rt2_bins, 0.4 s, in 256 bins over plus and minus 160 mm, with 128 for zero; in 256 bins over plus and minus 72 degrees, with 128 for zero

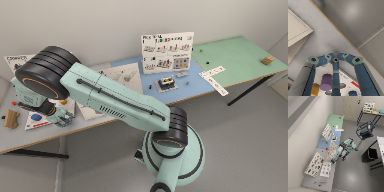R 544 159 42, -1 0 -100, 51 86 0, 11, tips 0 -13 146, 11 6 146, -13 7 146. Base. Head -63 57. Camera 4 148 708, 25 -48 -84, -89 -46 0

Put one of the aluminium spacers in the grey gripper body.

0 124 122 159 129 122 124 255 128 128 128 128 128 128 128 128 128 128 128 128 128 128
